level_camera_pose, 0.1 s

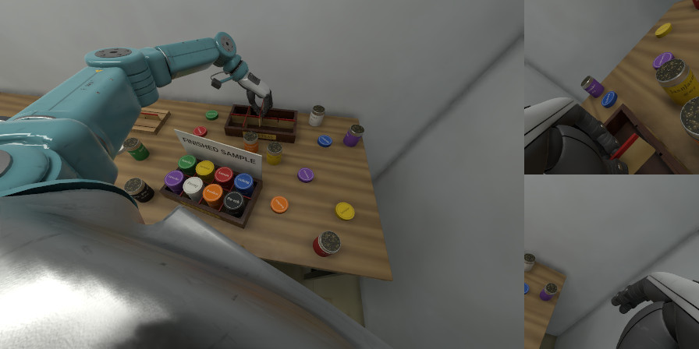R 318 54 185, 0 100 0, 52 0 85, 96, tips 15 -12 123, 21 106 124, 4 106 125. L -5 416 545, 8 100 1, -97 7 22, 0, tips 15 -41 124, 21 -54 125, 4 -53 125. Base. Head 31 57. Camera 509, 0 84 55, 100 0 0
R579514296500600500552500585096t500500500i500500500m500500500 L499604386508600501403507522000t500500500i500500500m500500500 B500500500 E500500

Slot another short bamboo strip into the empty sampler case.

L499605386508600501403507523000t501487495i499508497m501505498 E500499
